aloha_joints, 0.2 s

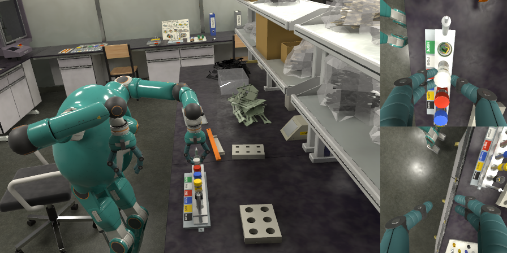R joints 81 104 -50 114 112 -100 3, 360 -398 1101, 0 0 -100, 85 53 0, 42, tips 0 -30 146, 12 29 146, -12 29 147. L joints 98 21 -69 70 -94 93 85, 501 -48 948, 0 1 -100, 96 29 0, 21, tips 0 19 144, 12 -19 146, -12 -19 146. Torso joints 470. Base. Camera 901 -1269 1702, -29 86 -42, 95 29 -8
[1.714, 0.370, -1.207, 1.217, -1.636, 1.629, 1.485, 0.17, 0.000, 0.019, 0.144, 0.012, -0.019, 0.146, -0.012, -0.019, 0.146, 1.414, 1.816, -0.869, 1.982, 1.950, -1.739, 0.047, 0.33, 0.000, -0.030, 0.146, 0.012, 0.029, 0.146, -0.012, 0.029, 0.147, 0.470, 0.000, 0.000, 0.000]

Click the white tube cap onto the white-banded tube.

[1.724, 0.398, -1.217, 1.324, -1.675, 1.620, 1.567, 0.05, 0.000, -0.011, 0.127, 0.012, 0.008, 0.134, -0.012, 0.007, 0.135, 1.413, 1.816, -0.870, 1.982, 1.949, -1.738, 0.047, 0.33, 0.000, -0.029, 0.145, 0.012, 0.029, 0.146, -0.012, 0.029, 0.147, 0.470, 0.000, 0.000, 0.000]
